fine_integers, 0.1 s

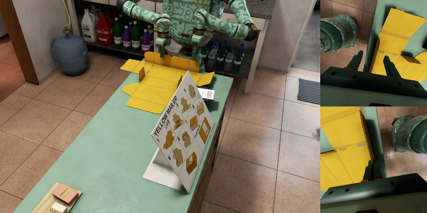R 436 -52 71, 5 0 -100, -100 -1 -5, 3. L 418 146 121, 5 -5 -100, 100 1 5, 60. Base. Camera 1843 490 950, -71 -28 -65, -37 93 1
43558,-5218,7129,-22076,21775,-568,257,41754,14627,12143,21589,21838,102,6001,0,0,0

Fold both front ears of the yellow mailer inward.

43562,-5226,7057,-22076,21797,-554,32,38625,16351,10100,21810,22040,485,6001,6,5,1
